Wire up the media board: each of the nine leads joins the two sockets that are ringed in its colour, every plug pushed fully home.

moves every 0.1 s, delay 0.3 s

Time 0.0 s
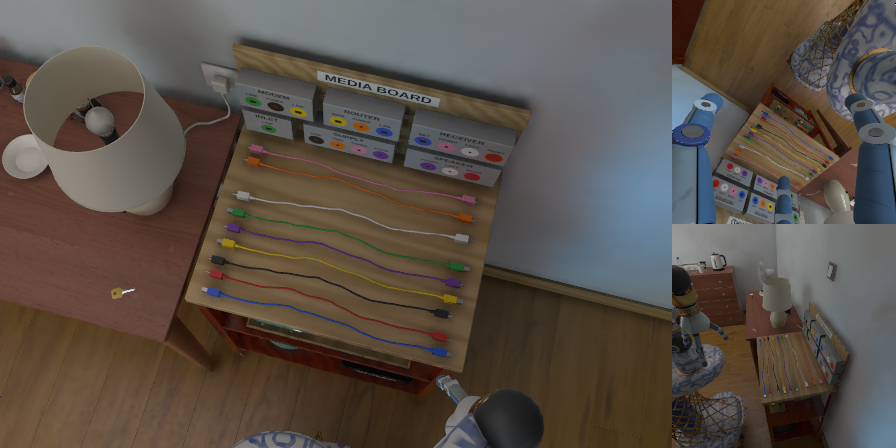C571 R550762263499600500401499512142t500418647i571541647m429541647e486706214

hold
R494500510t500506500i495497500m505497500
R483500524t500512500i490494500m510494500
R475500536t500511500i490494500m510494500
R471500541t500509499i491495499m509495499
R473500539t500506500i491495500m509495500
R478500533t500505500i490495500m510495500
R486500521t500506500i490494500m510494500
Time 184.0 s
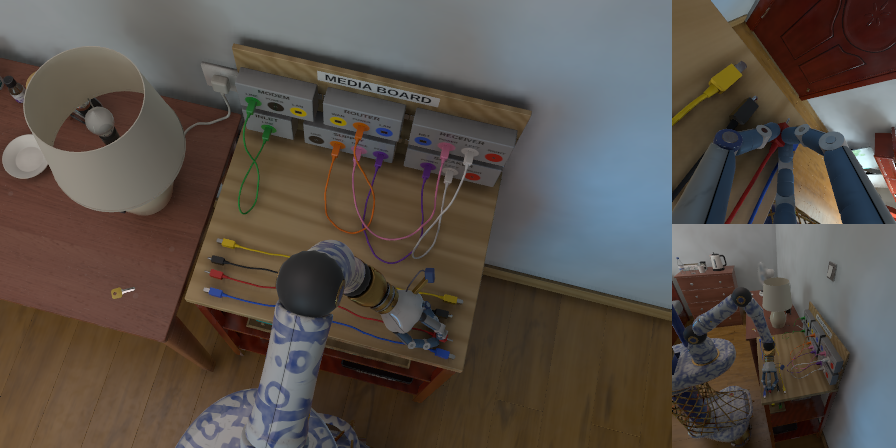C571 R555859317571563468493461408007t500486646i505503642m489509645e494743313

R508481523501475496500t500509496i496498498m511491494
R510483525501474496500
R513485525501473496500
R515487525502473496500t500510494i494497496m512490492
R516490525502473497500t500512494i493496495m514489491
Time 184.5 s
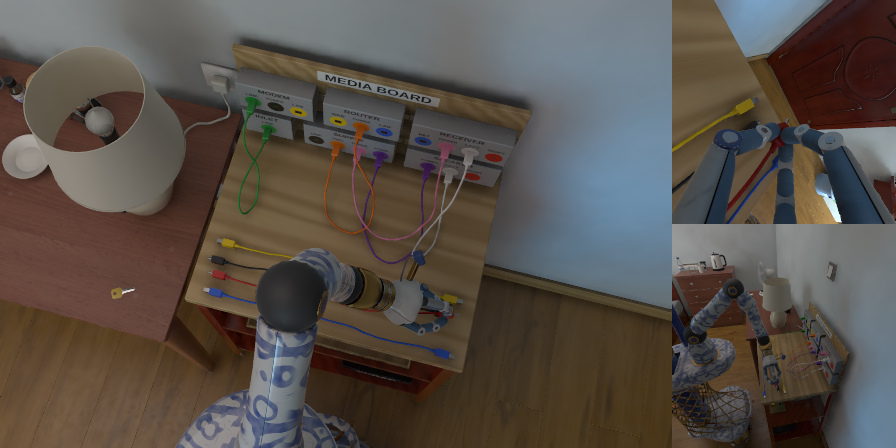C571 R557846327581559495523462410006t500486646i504503642m489509646e488733307

R515492527502472498500i492495495
R513495528501472498500m515489490
R512497530501472499500i494496496
R510499531501472499500
R508499532501472499500
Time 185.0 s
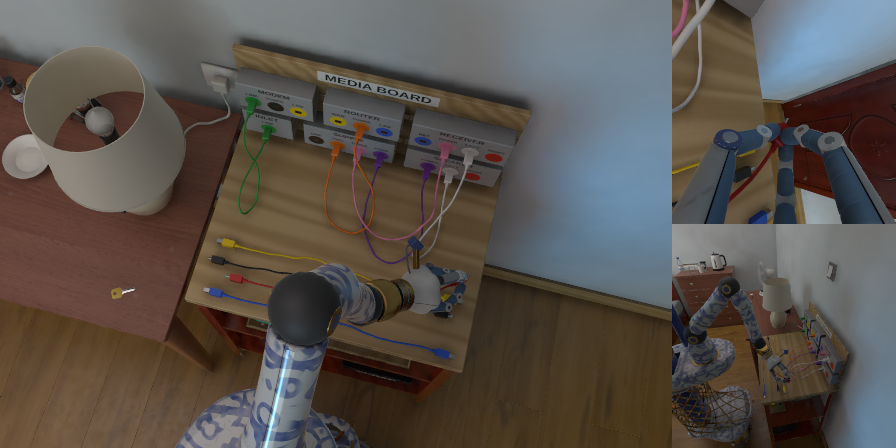C571 R564840342576554536560461430005t500486646i503502642m489509646e494730302

R506499532501473500500
R505500532501473500500
R505503532500476500500
R506507532500480500500
R507514531500487500500
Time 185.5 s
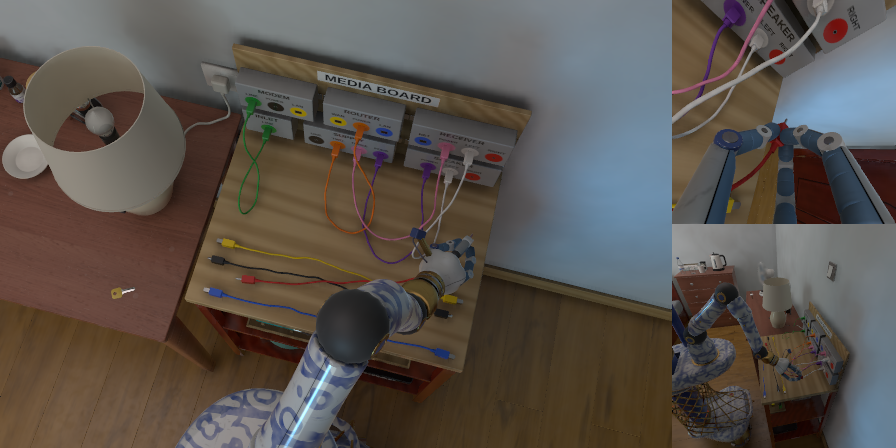C571 R568839359551553568586460467005t500486646i503502642m490509646e510732296

R508519531500493500500
R507519531
R508516528m514488490
R507511523501500500500
R505507518
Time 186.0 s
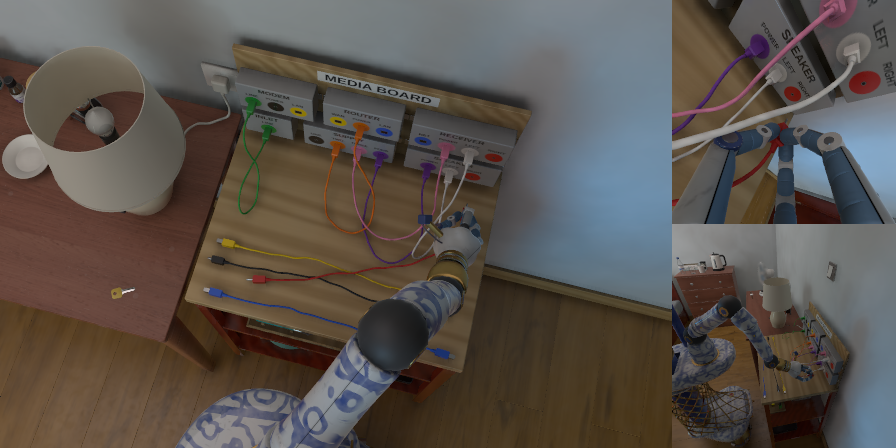C571 R570845377529553580591460494005t500486646i503502642m490509646e523741297

R502504510
R501502503t500508496i499499500m509491494
hold
hold
R500499500t500509496m509490494
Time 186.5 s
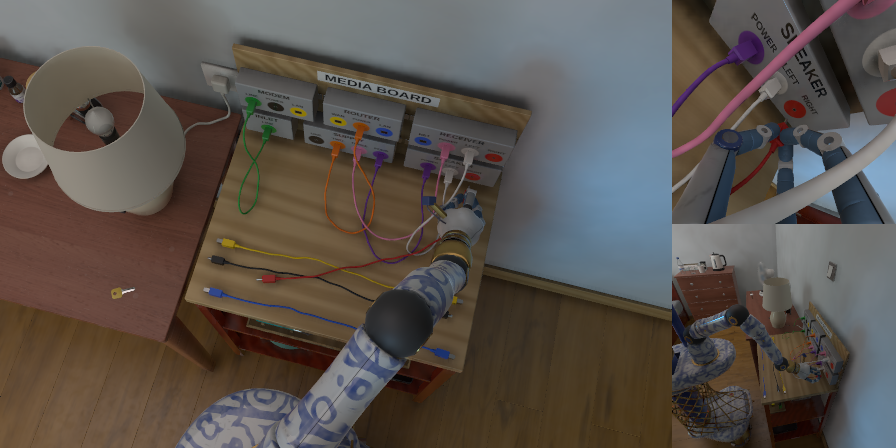C571 R572850387528553580591460495005t500486646i503502642m490509646e526750302

hold
R500499501501500500500
R501499504504501499500
R502499507507502498500
R502499508506502498500
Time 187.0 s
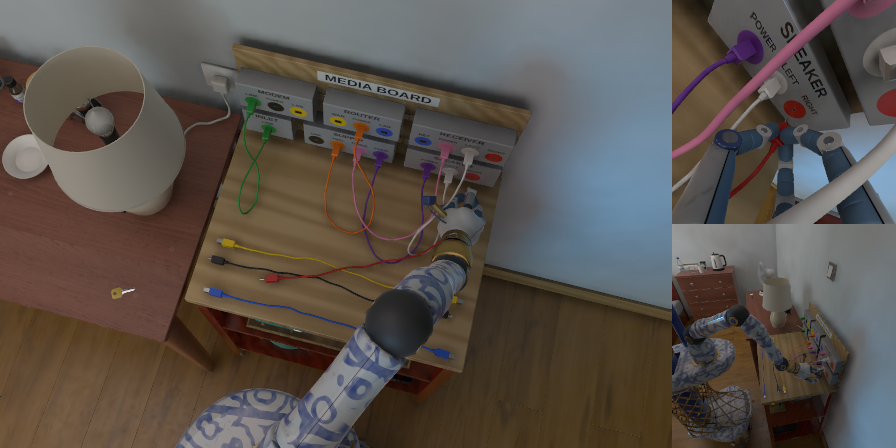C571 R573850388528553580591460495005t500486646i504502642m490509646e526750302

R502500508
R502499507
R501500506
R501500505
R501500505
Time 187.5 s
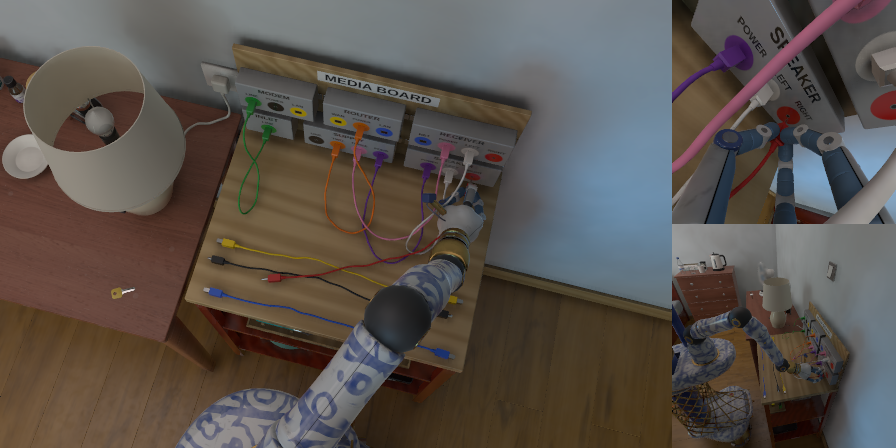C571 R574850391531546583590458489005t500486646i504502642m490508646e525754304

hold
Rt500510495i498498498m510489492
Rt500512494i496497497m512488491
Rt500513493i494497496m513487490
hold
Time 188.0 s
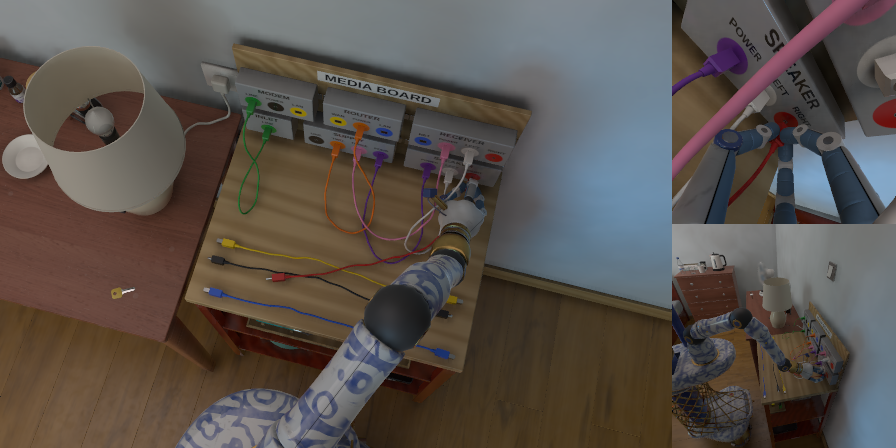C571 R574850393531546583590458489005t500486646i504502642m490508646e525755305

R501500503
R502500505
R502500506
R501500505
R501500506
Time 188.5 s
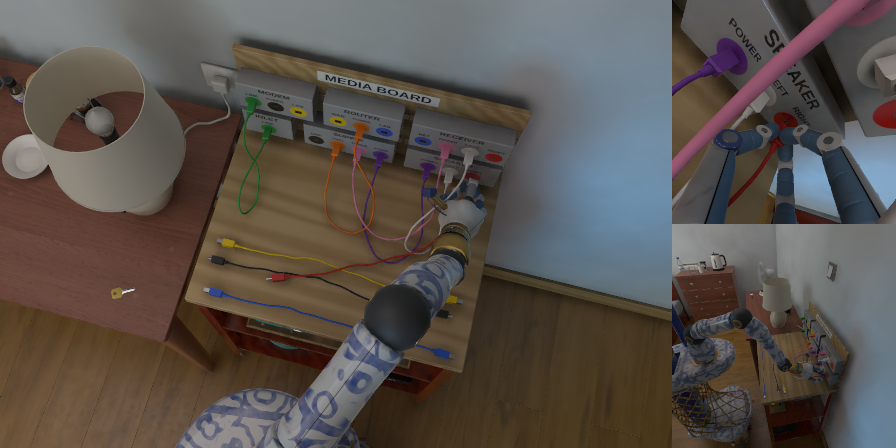C571 R574850393531546583590458489005t500486646i503501642m490508645e525755305

hold
R501500505i496497497
hold
hold
R501500502t500506497i498498499m507493496
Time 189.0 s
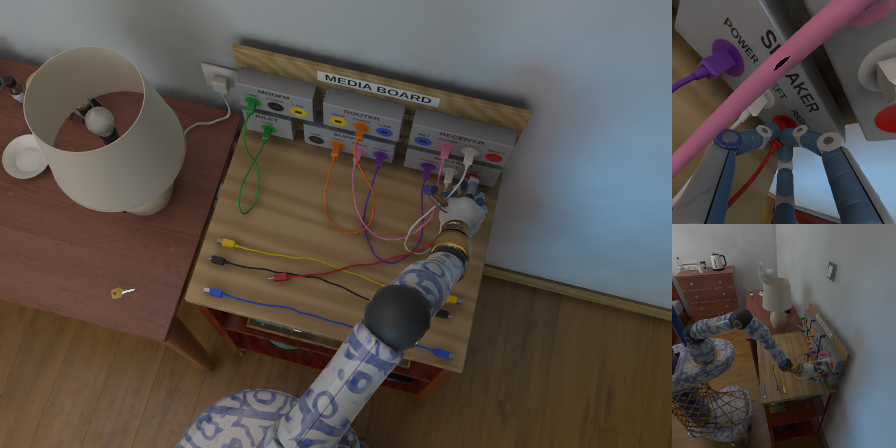C571 R575850395531546583590459489004t500486646i503502641m489508645e525756305

R500499499t500500501i500500501m500500501
R500499499t500499500i501501500m499500500
R500500499t500499500i502501500m499500500
R499500497501499499500t500498499i502501500m498500499
R499500494501497499500t500498499i503502500m498501499
R499500492501496498500t500497499i503502500m497501499
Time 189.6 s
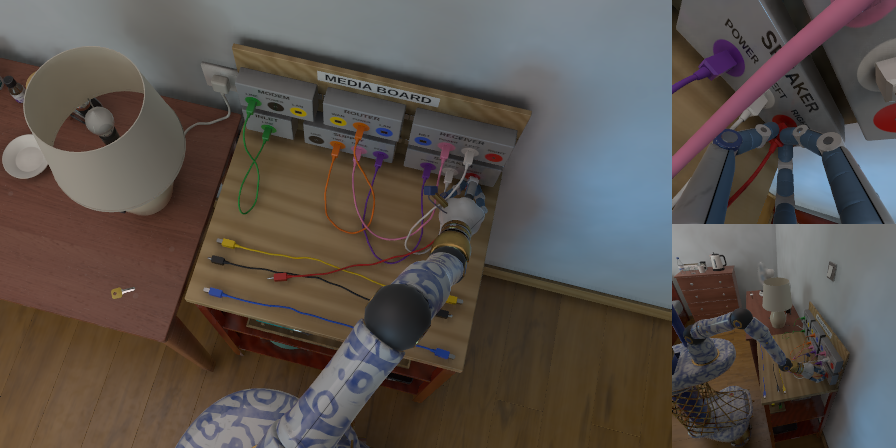C571 R574850394531546583590459489007t500485647i503502642m488509646e525755305

R499501491502495497500t500499500
R499502491502494497500t500499501i507504503m498500501
R499502492501494498500t500499501i508505504m498500501
R499501495501496499500i508505504
Rt500499500i506503502
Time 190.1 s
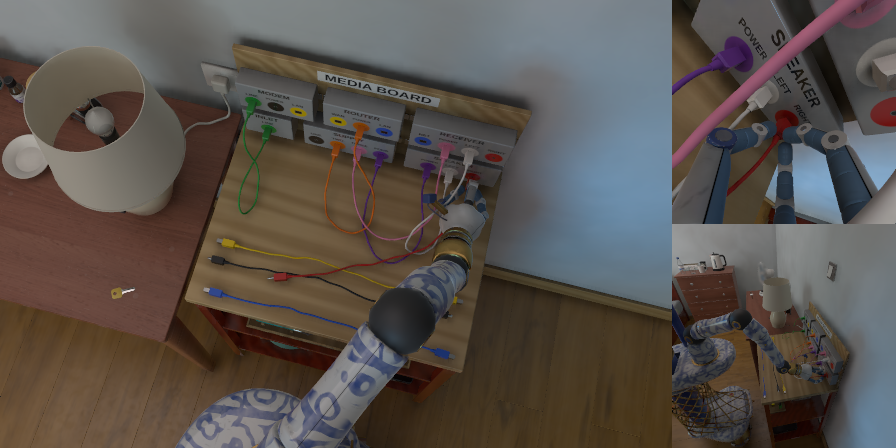C571 R574850392528543586590456493014t500482645i507504641m485510645e527755303

Ri504502501
Rt500499500i502501501
Rt500502501i499500501m501499501
R500501500t500504501i497498501m503498501
R500502501t500505500i496498500m503497500
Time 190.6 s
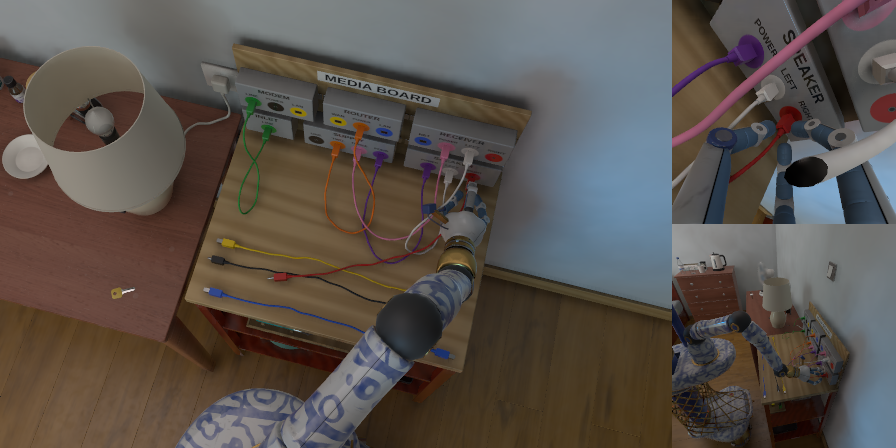C571 R573850389524542588589454498023t500480646i517509646m483510646e530756302

R500502501t500506500i495497500m505497500
Rt500506500i495497500m505497500
R500500501t500505500i496497500m505497500
R501500502t500503499i497498499m503498499
R501499504t500505497i494496496m506496496
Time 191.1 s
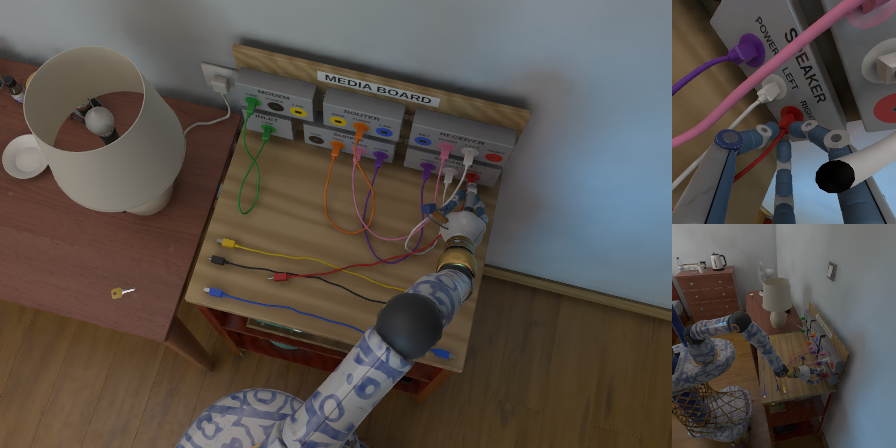C571 R573851390523542588589454498013t500486647i513507647m487508647e530757302

R502499505t500507497i492496496m508495496
R502498507
R503499508
R502499510i496498498m508496496
R502499511
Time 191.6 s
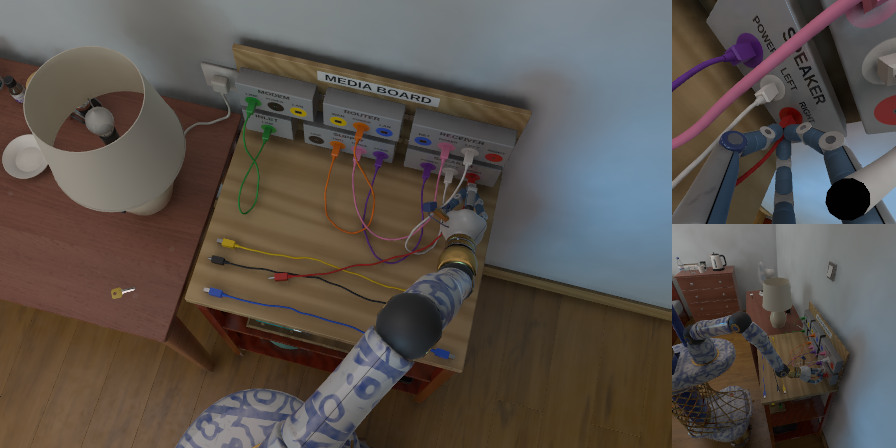C571 R574851391524542588589454498004t500490646i508504645m491505646e530757302

R503500513
R503500512500500499500
R504500514e496506507
R504501515
R504501515
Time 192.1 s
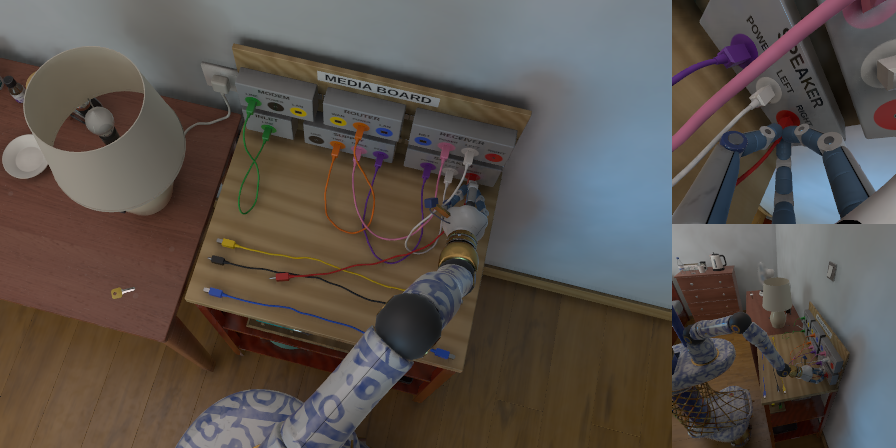C571 R574850392523542588589454498003t500489647i505503644m490506647e530758303

hold
hold
R503501509t500503499i499499500m504498499
R502501504t500500501i500499500m501500500
R501501500t500499500i501500500m499500500
R500500497t500498500i502501500m498501500
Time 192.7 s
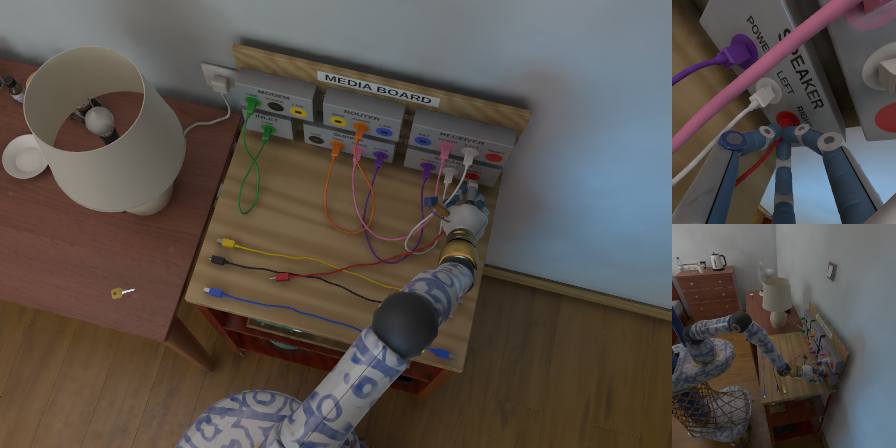C571 R574850393524543587589454499004t500489646i505503644m490506646e529758303

R499499496t500497500i502501500m498501500
R499498494t500497500i503502500m497502500
R498494492t500493500i507504501m494503500
R497490490i508505502m495503500
R496487488t500496500i507504502
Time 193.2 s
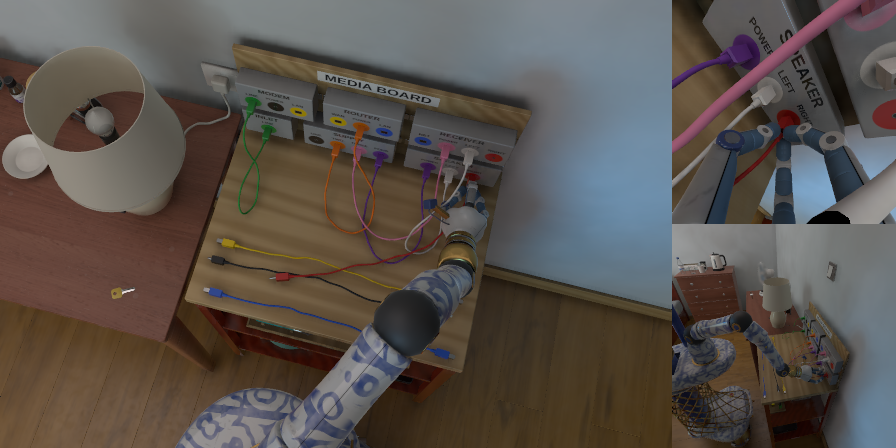C571 R574850391524542588589454498008t500486647i507504644m488507647e529757303

R496488486i505503502
R496490484
R496492484
R497495490
hold
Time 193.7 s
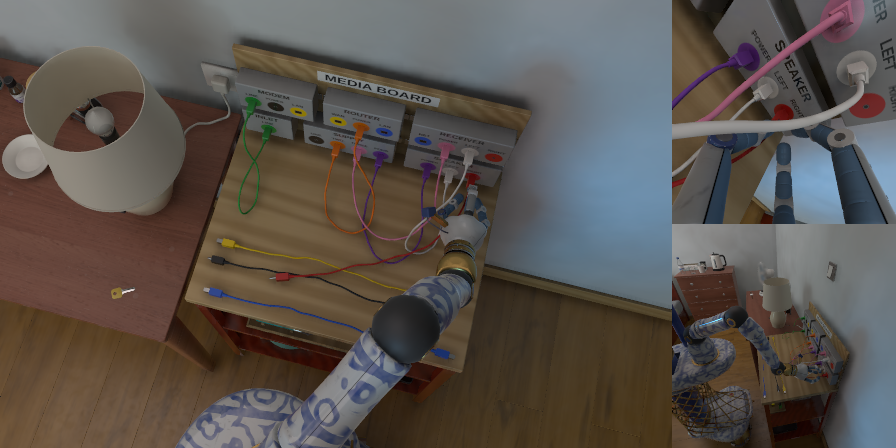C571 R572845385524542588589454498023t500480647i516509646m483510647e528750300

hold
hold
R506499479500490499500
R511498458500481498500e524500473
R513496444499475498500
R509494443498473498500
